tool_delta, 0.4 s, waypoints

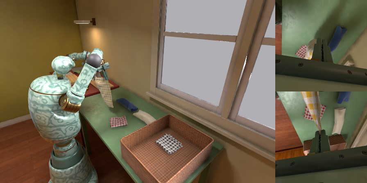R -261 430 1172, 30 95 -11, 67 -13 73, 2. L -420 478 1345, 18 98 9, 69 -19 70, 2. Base. Camera 819, 0 43 90, 100 0 0

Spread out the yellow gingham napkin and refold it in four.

R467524490505482487498 L460511506504469491498 B500501500
